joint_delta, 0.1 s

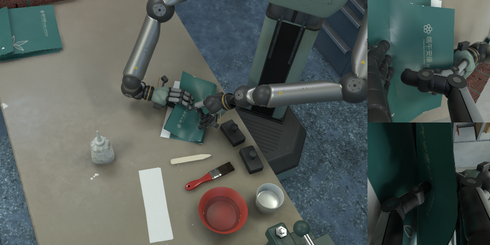R joints 49 41 -110 40 -48 90 -13, 390 -278 43, -18 97 -19, -3 19 98, 0, tips 0 -5 143, 23 10 147, 0 13 146, -23 10 147. L joints 57 7 -101 82 -21 -14 -118, 439 -241 72, 12 -72 -68, 11 -67 73, 23, tips 0 -24 114, 23 -64 150, 0 -65 150, -23 -64 150. Torso joints 799. Camera 1350 3 1425, -53 -16 -83, -36 93 5

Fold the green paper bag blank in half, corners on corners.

R499515526526476457487500t500510495i500500500m500486494r500500500 L497507496503508499492509t500500501i500491496m500491497r500490497
